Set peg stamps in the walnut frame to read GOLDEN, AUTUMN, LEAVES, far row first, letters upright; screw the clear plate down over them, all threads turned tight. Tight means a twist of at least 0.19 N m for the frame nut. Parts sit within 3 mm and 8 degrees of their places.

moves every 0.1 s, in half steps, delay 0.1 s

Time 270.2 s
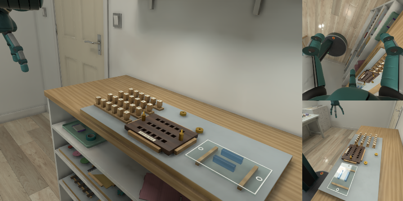C522 R387544413500600500579500562148t500416653i573542653m427542653e432492366

hold
R510506501500502500500t500506500i495497500m505497500
R523516504502504499500t500512500i490494500m510494500
R542528506504506498500t500511500i490494500m510494500
R561540508504510495500t500509500i491495500m509495500
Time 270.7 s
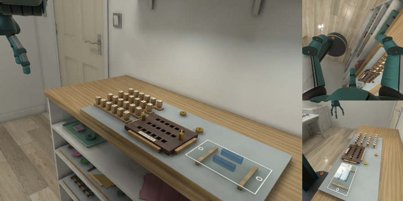C522 R391546413500600501580499560134t500425653i565538653m435538653e433495365

R579548507506516494500t500506500i491495500m509495500
R593554504506520494500t500505500i491495500m509495500
R604554498506522494500t500505500i491495500m509495500
R605550493509526495500t500507500i491495500m509495500
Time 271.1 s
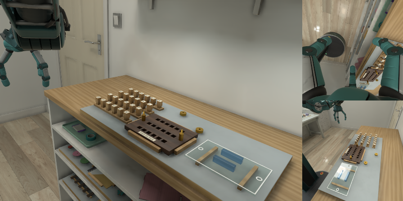C522 R408556415504600505586494550112t500433653i555532653m445532653e443510362

R606546485509528495500t500508500i491495500m509495500
R608542480509532495500t500508500i490494500m510494500
R609538474509534495500t500508500i490494500m510494500
R609534470509536495500t500508500i490494500m510494500
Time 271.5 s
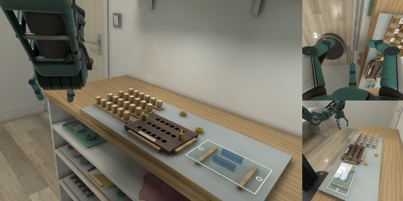C522 R431566412509599510595489529089t500442653i544525653m456525653e456527352

R608528464509538495500t500508500i490494500m510494500
R607524458509540495500t500508500i489494500m511494500
R607520453510544497500t500511500i489494500m511494500
R604514448510546497500t500512500i489493500m511493500
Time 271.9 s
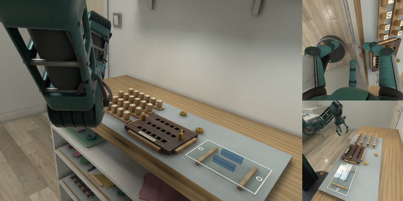C522 R455572404514598513599485500064t500452653i532518653m468518653e466540338

R602508444511548496500t500513500i489493500m511493500
R600504441512550498500t500513499i494497499m506497499
R601500438512552498500t500513499i494497499m506497499
R597496436511554499500t500513500
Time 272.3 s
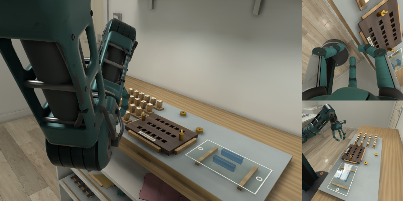C522 R477573391520597516592487463036t500468653i521512653m479512653e473548322

R593492433511556499500t500503499i493496498m507496498
R591488432513558500500t500511495i482489491m518489491
R588486431512560498500t500501500i499500500m501500500
R583486432511558499500t500509498i494497497m506496497
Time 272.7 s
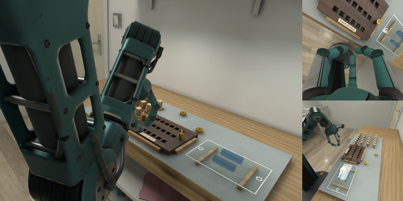C522 R497571377526595515569492428011t500480650i509505648m491505648e475552306

R582486433512558500500t500496503i510506505m490506505
R582486433512560500500t500499502i507504503m493504503
R580486434509560500500t500497502
R580488434509560500500
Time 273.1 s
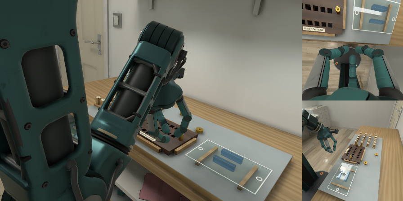C522 R514568362531595510532500405022t500479652i516509652m484509652e473553297

R580490434507560501500
R580494434505560502500
R583498432505560502500
R587500430505560504500
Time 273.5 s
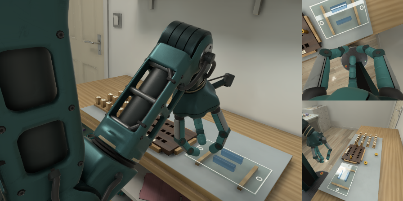C522 R531566347532595502488506401024t500479653i518510652m482510652e472553294

R588504427502560508500
R588508424500558509500
R589510422499556510500
R587508418496556514500
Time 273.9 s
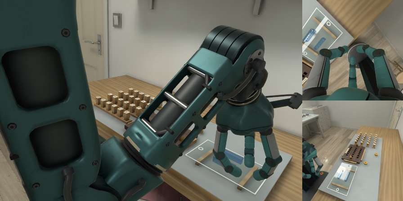C522 R549567331524597492447506415024t500479653i518510652m482510652e478552297

R581506419496552518500
R573504426496546518500
R559500438497536515500
R542498452496526514500
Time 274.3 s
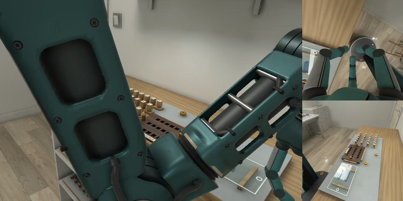C522 R565568314507599485420496440024t500479653i518510652m482510652e493550299

R524498469498516508500
hold
hold
hold
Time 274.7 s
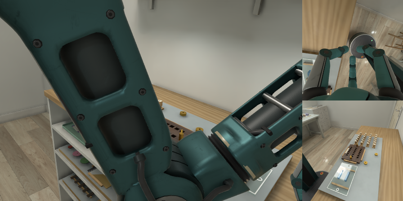C522 R569568309500599483415491448024t500479653i518510652m482510652e501547299

hold
hold
B500500503
B499500508
B499500515
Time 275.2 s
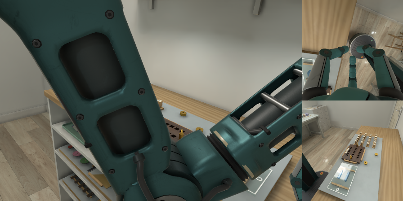C522 R569568309501599483415492448024t500479653i518510652m482510652e501547299

B498500521
B498500526
B497500531
B497500536
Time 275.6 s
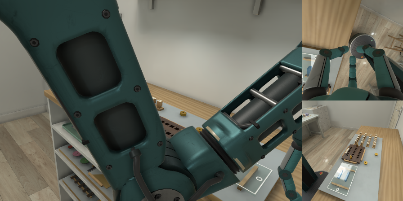C522 R567568315502599483418492443024t500479653i518510652m482510652e499547301

B497500541
R499498503 B496500546
B495500551
B495500556
